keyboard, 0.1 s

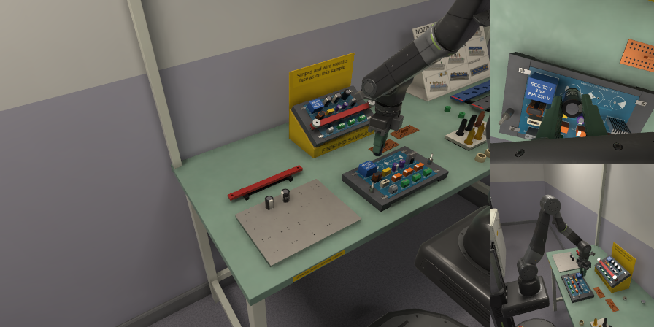R 361 605 825, -1 100 0, 66 1 76, 23. Base. Camera 693, -5 61 79, 100 8 0

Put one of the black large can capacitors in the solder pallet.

> d20 f4 w8 e6 x23
